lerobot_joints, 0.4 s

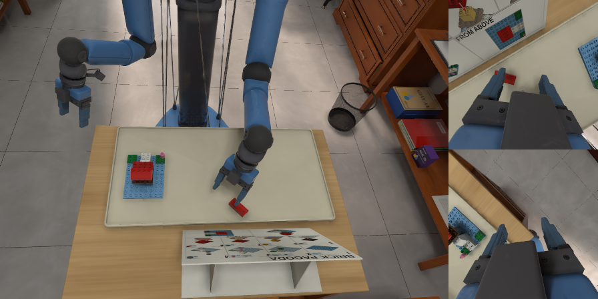R joints 34 -8 134 0 -105 2, 365 -410 140, 30 -20 -93, -59 -81 -1, 74. L joints -10 23 87 13 -89 -29, 624 72 101, 29 -28 -92, -66 -75 2, 73. Torso joints 691. Base. Camera 986 -70 949, -52 14 -84, 8 99 12
{"right_j1.pos": 34.3, "right_j2.pos": -8.0, "right_j3.pos": 134.1, "right_j4.pos": 0.0, "right_j5.pos": -105.1, "right_j6.pos": 1.8, "right_grip.pos": 79, "left_j1.pos": -9.7, "left_j2.pos": 22.6, "left_j3.pos": 87.0, "left_j4.pos": 12.9, "left_j5.pos": -89.4, "left_j6.pos": -29.0, "left_grip.pos": 78, "t1.pos": 691.2, "forward.pos": 0.0, "left.pos": 0.0, "turn_left.pos": 0.0}

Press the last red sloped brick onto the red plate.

{"right_j1.pos": 34.4, "right_j2.pos": -8.0, "right_j3.pos": 134.1, "right_j4.pos": 0.0, "right_j5.pos": -105.0, "right_j6.pos": 1.7, "right_grip.pos": 79, "left_j1.pos": -3.7, "left_j2.pos": 23.7, "left_j3.pos": 79.1, "left_j4.pos": 15.4, "left_j5.pos": -85.6, "left_j6.pos": -42.5, "left_grip.pos": 78, "t1.pos": 691.2, "forward.pos": -0.1, "left.pos": 0.0, "turn_left.pos": 0.0}
